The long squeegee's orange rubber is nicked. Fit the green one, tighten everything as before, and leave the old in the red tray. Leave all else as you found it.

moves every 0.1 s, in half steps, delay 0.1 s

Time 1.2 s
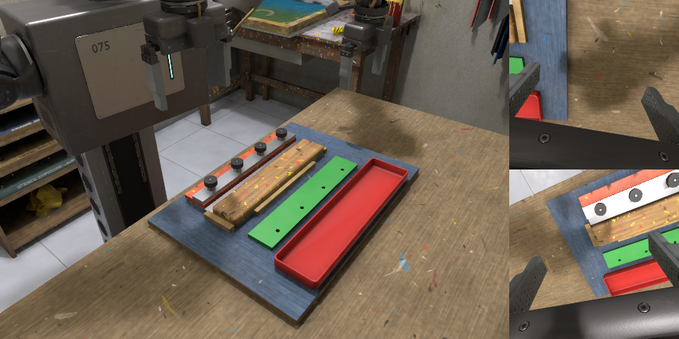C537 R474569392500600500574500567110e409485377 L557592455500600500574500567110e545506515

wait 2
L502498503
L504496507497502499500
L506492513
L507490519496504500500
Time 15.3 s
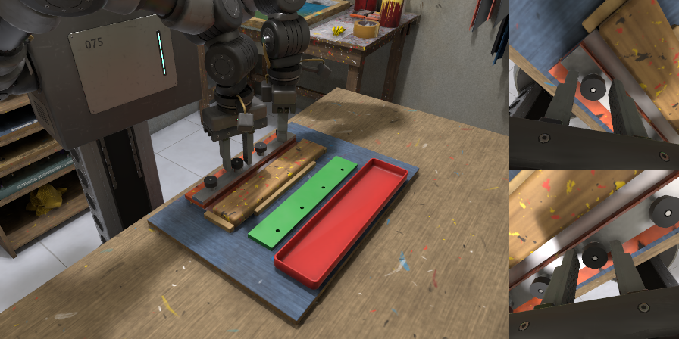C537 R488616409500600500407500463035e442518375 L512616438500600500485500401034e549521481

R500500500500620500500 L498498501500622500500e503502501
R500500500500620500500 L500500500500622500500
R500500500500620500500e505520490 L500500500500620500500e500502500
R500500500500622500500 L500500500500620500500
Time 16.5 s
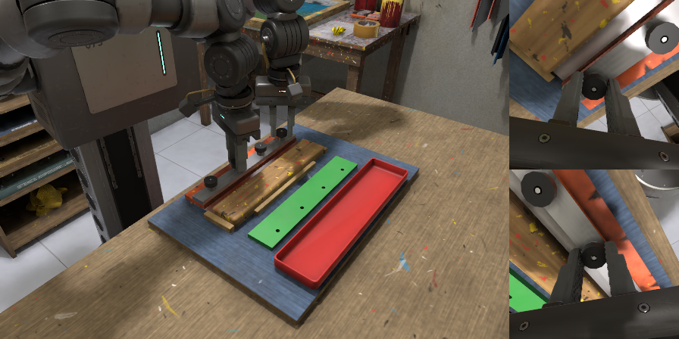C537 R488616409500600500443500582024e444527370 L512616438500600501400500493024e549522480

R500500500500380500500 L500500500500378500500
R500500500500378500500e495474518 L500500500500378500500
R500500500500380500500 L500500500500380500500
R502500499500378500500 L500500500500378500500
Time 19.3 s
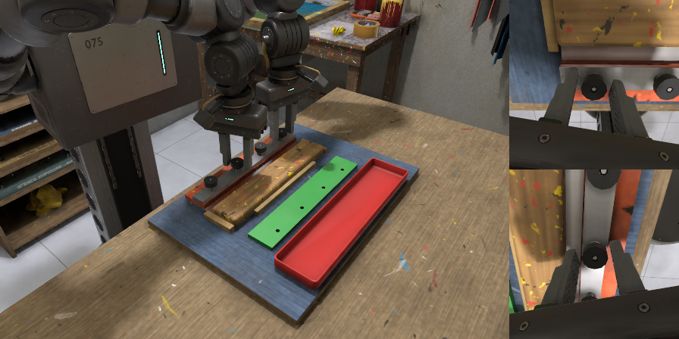C537 R488615409500600500412500547034e443522372 L512615438500600500415500448034e549521480

R500500500500622500500 L500500500500622500500
R498500501500614500466e504518491 L500500500500614500465e502502499
R498500501500578500500 L500500500500578500500
R500498500500538500500 L498500501500538500500
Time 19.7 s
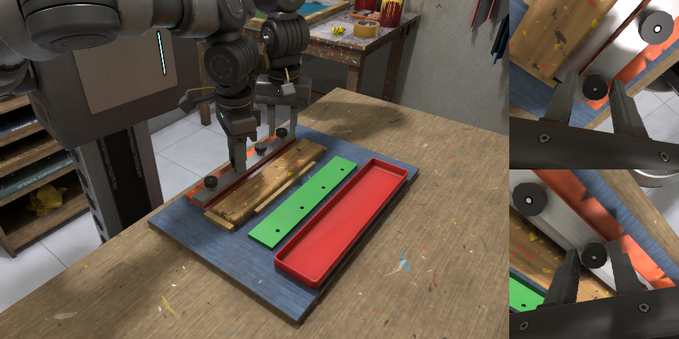C537 R488615409500600500475500597025e445528369 L512616438500600500404500527028e549522480

R500500500500512500500 L502500499500512500500
hold
hold
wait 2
R500500500500452500500 L500500500500450500500
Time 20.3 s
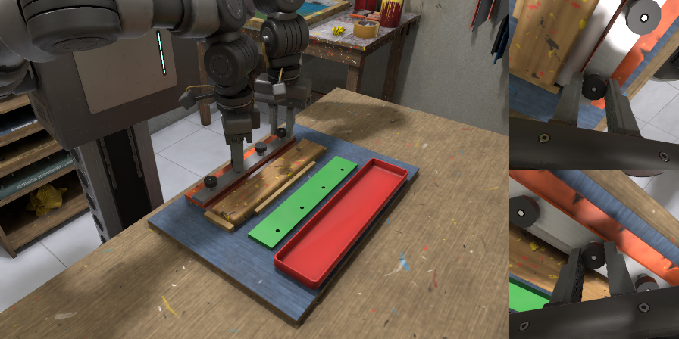C537 R488615409500600500484500599023e445528369 L512616438500600500407500537024e549522480

R500500500500402500500 L500500500500402500500e497494502
R499500498500380500500 L500500500500380500500
R499500498500380500500e494474513 L500500500500380500500
R501500497500380500500 L500500500500380500500
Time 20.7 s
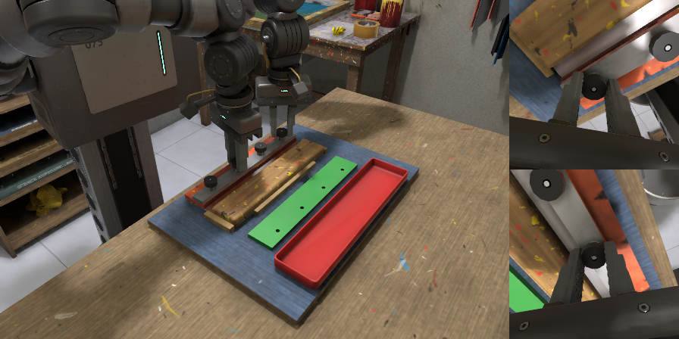C537 R488615409500600500434500575023e444526370 L512615438500600500402500482024e549522480

R501500497500378500500 L500500500500378500500
R501500497500378500500e493474519 L500500500500378500500e497494502
R502500499500380500500 L500500500500378500500
R502500499500380500500 L500500500500380500500
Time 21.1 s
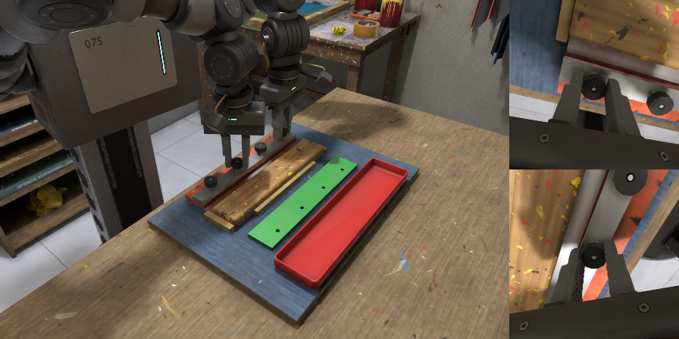C537 R488615409500600500400500498023e443520373 L512615438500600500451500413024e549521481

R502500499500380500500 L499500498500380500500e494494499
R502500499500378500500 L499500498500378500500
R502500499500380500500e495474525 L499500498500380500500
R502500499500378500500 L499500498500380500500
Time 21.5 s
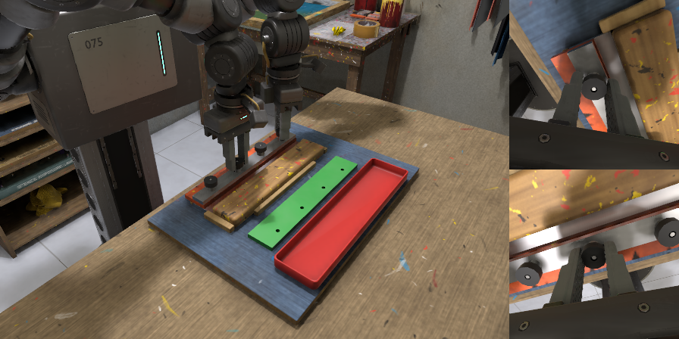C537 R488615409500600500437500422023e442516377 L512615438500600500535500406024e548520481

R502500499499378498500 L499500498500378500500e496492498
R502500499499380498500 L501500497500380500500
R502500499500386500511 L501500497500386500510
R502500499500422500500 L501500497500420500500
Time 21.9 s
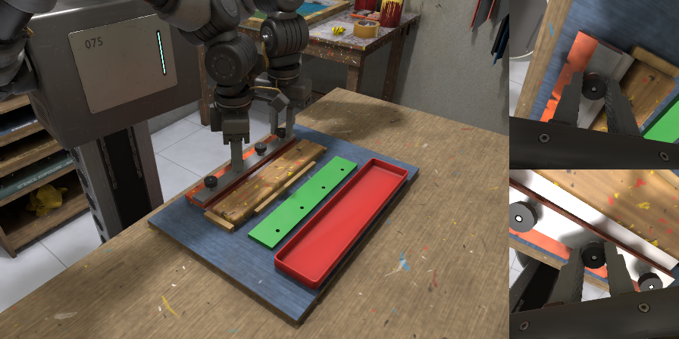C537 R488615409500600500519500402023e441511382 L512615438500600500594500466024e548519481

L501500497500468500500
R500500500500536500500 L500500500500536500500e498496501
R498500501500590500500e503510486 L500498500500590500500
R498500501499616498500 L500498500500616500500
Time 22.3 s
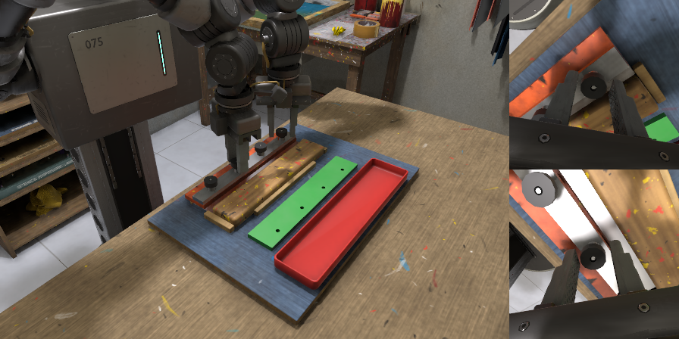C537 R488615409500600500542500409034e441510383 L512615438500600500600500490034e548519481

R500500500499620498500 L500500500500620500500
R500500500500622500500 L500502500500622500500e500504500
R502500499500622500500 L500500500500622500500
R500500500500622500500e504520483 L500498500500622500500
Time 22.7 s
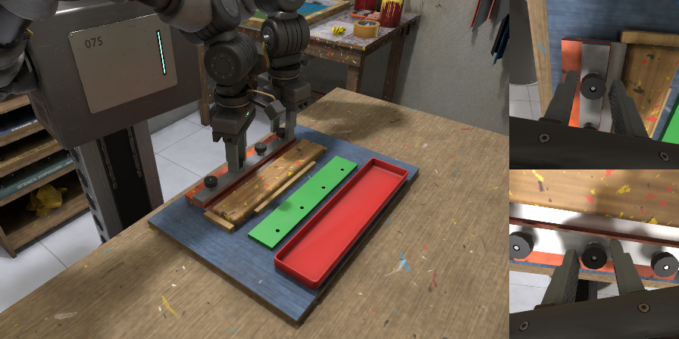C537 R488615409500600500459500409034e441514378 L512615438500600500558500419034e548520481

R498500501500622500500 L498500501500622500500
R500498500500620500500 L498500501500620500500e501502497
R500500500500620500500 L500500500500620500500
R500500500500620500500 L500500500500620500500
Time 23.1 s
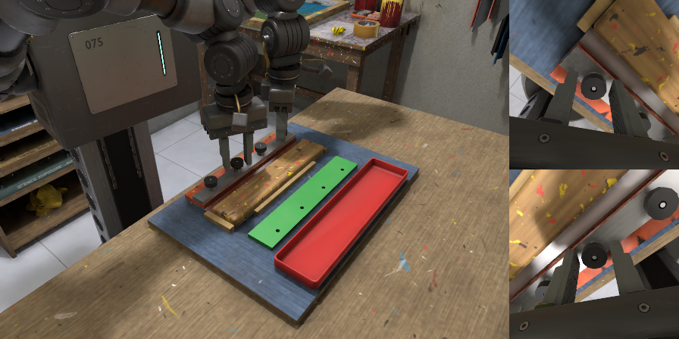C537 R488615409500600500404500473034e442519374 L512615438499600500475500403034e549521481

R498500501500622500500e506522487 L500500500500622500500e502502499
R500500500501622502500 L500500500500622500500
R500500500500622500500 L500500500500622500500
R500500500500620500500e505520490 L500500500500620500500e501500502
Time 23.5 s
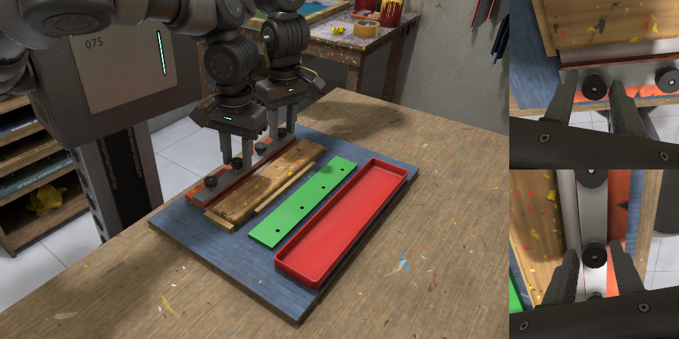C537 R488615409500600500418500557034e444524371 L512615438500600501409500458034e549521480

R499500498500612500466 L500500500498614501465
R497500499500578500500 L498498501498580501500
R498500501500530500500 L498500501500530500500
R500500500500464500500 L502500499500464500500
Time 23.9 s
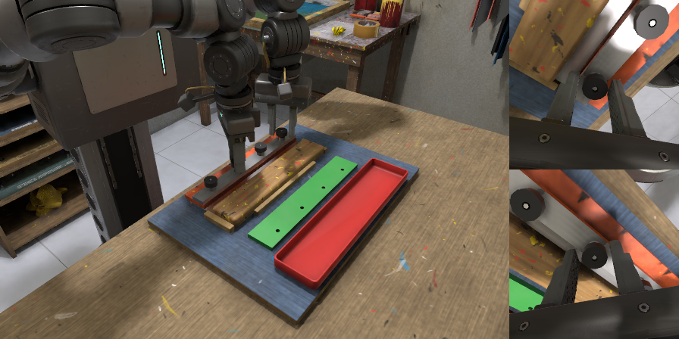C537 R488615409500600500478500598031e444528369 L512615438500600500405500531025e549522481

R500500500500410500500e498480511 L502500499500410500500e497494499
R500500500500384500500 L502500499500384500500
R500500500500380500500 L502500499500378500500
R500500500500380500500e495476518 L502500499502378499500e494494499
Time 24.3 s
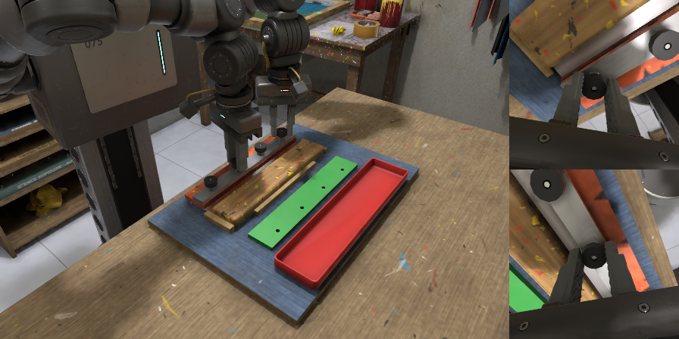C537 R488615409500600500434500576024e444525370 L512615438499600500402499482024e549522481

R500500500500378500500 L502500499502378499500
R500500500500378500500 L502500499500378500500
R500500500500380500500 L502500499500380500500e494494499
R500500500500380500500 L502500499502380499500
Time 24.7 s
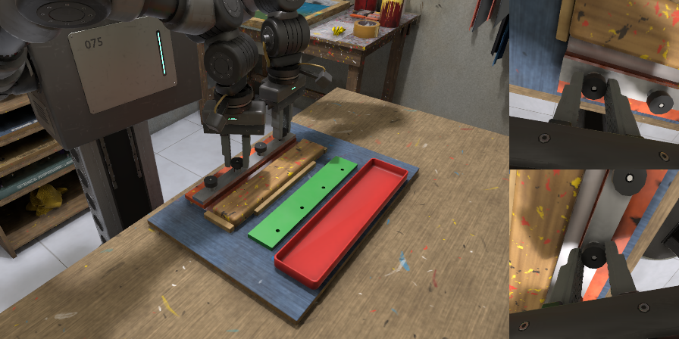C537 R488615409500600500400500498024e443521373 L512615438499600500451500413024e549521481

R500500500500378500500e496474524 L502500499502378499500
R500500500500378500500 L502500499502378499500
R500500500499380498500 L502500499500380500500e493494497
R500500500499380498500 L502500499500380500500
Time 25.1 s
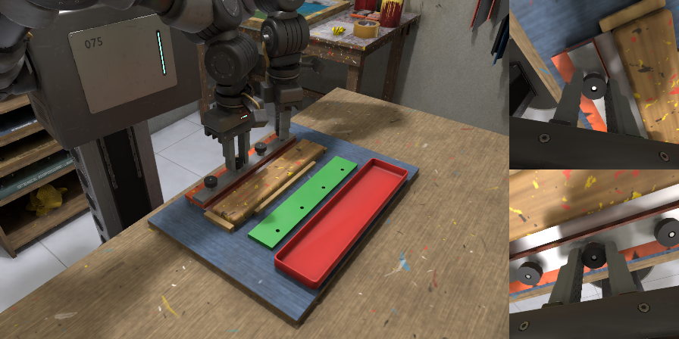C537 R488615409500600500437500422024e442516377 L512615438500600500535500406024e548520481

R500500500500380500500e495478525 L502500499500380500500
R500500500500378500500 L502500499500378500500
R500500500500386500510 L502500499500386500510e495494496
R500500500500422500500 L502500499500422500500
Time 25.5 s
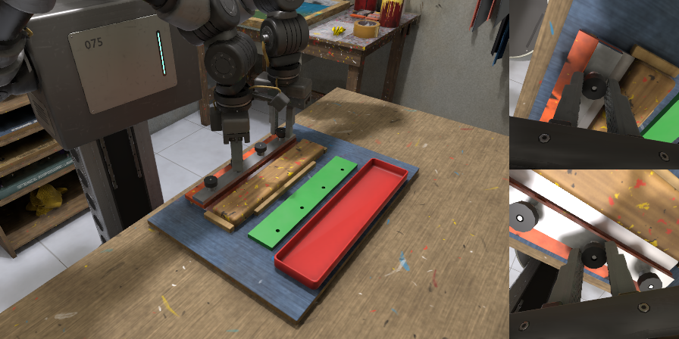C537 R488615409500600500520500402024e440511381 L512615438500600499594500467024e548519481

R500500500500470500500 L501500497500470500500
R502500499500536500500 L499500498500536500500
R502500499500590500500 L498500501500590500500
R499500498500616500500e504518481 L498500501500616500500e501502502
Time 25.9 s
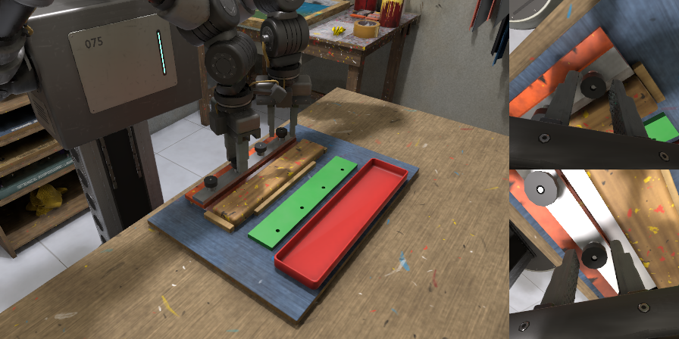C537 R488615409500600500542500409034e440510383 L512615437500600500600500490034e547519481

R500500500500622500500 L500500500500622500500
R498500501500622500500 L500498500500622500500
R500500500500620500500 L500500500500620500500e500502500
R500500500498622501500 L500500500500622500500
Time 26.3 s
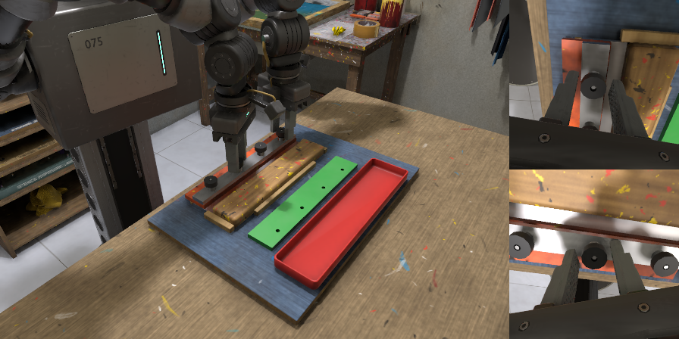C537 R488615409500600500460500409034e441515378 L512615438500600500558500419034e548520481

R500500500498622501500e506518487 L500500500500622500500
R500500500500620500500 L500500500500620500500
R500500500500620500500 L500500500499620498500
R499500498500620500500e505520485 L500500500499620498500e499500498
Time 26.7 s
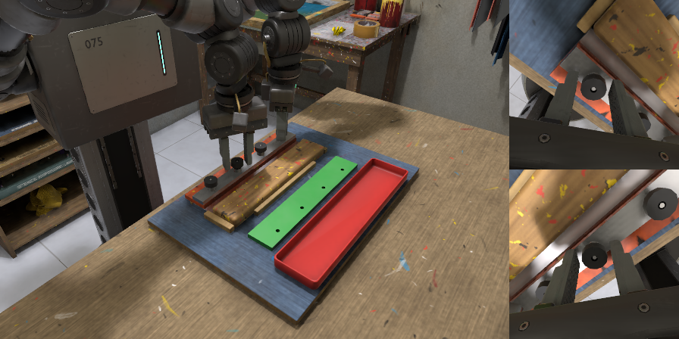C537 R488615409500600500404500473034e443519374 L512615438499600500474500403034e549521481

R500500500500620500500 L500500500500620500500
R498500501500620500500 L498498501500620500500
R498500501500622500500 L500500500500622500500e500502500
R500500500500622500500e505520490 L500500500500622500500
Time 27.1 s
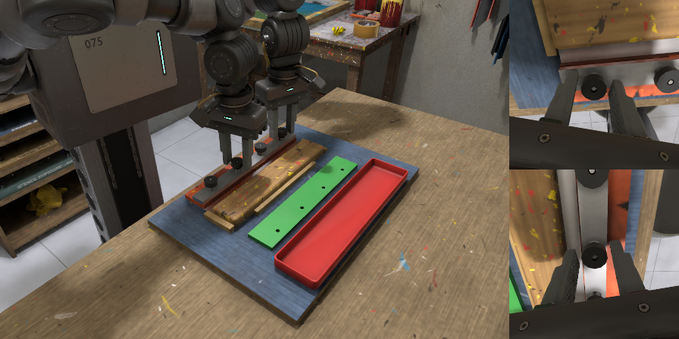C537 R488615409500600500417500556034e444524371 L512615438500600500410500457034e549522481

R500500500500612500466 L500500500500612500466
R500500500500578500500 L498500501500578500500
R500500500500540500500 L500500500500540500500
hold
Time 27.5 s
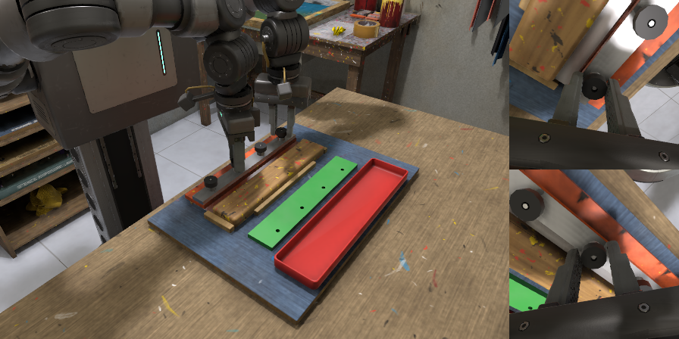C537 R488615409500600500479500598025e445528369 L512615438500600500405500531023e549522480

L502500499500502500500
hold
hold
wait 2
R500500500500452500500 L502500499500450500500
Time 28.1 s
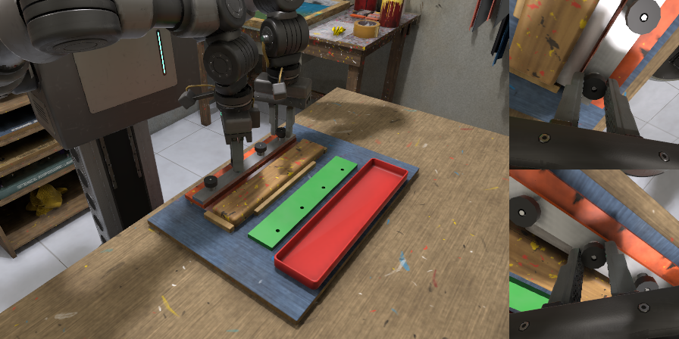C537 R488615409500600500484500599024e445528369 L512615438500600501407500537023e549522480

R500500500500404500500e495478510 L502500499500402500500e497494502
R500500500500380500500 L500500500500380500500
R500500500500380500500 L500500500500378500500
R500500500500378500500e494476516 L500500500500376500500e497494502
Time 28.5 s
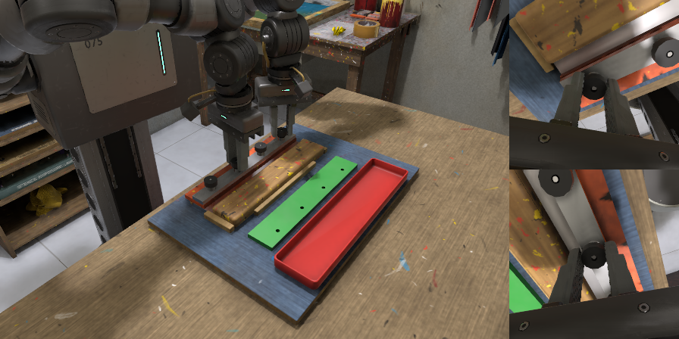C537 R488615409500600500427500568024e444525370 L512615438500600500404500472023e549521480

R500500500500378500500 L500500500500378500500
R502500499500378500500 L500500500500378500500
R502500499500380500500 L500500500500380500500e498496501
R502500499500380500500 L500500500500380500500
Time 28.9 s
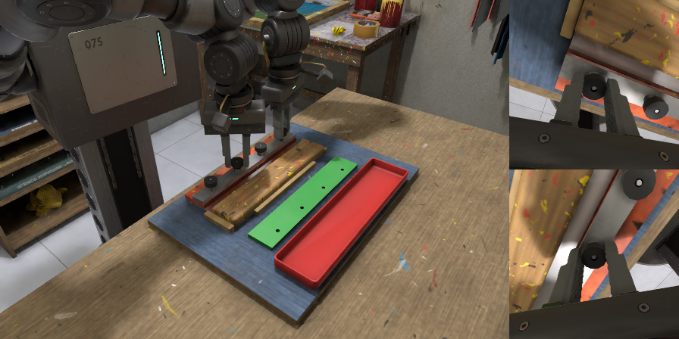C537 R488615409500600500401500488024e443521373 L512615438500600500460500408023e549521481

R502500499500378500500e493472523 L499500498500378500500
R502500499499378498500 L499500498500378500500
R502500499499380498500 L499500498500380500500e494492499
R502500499500380500500 L501500497500380500500
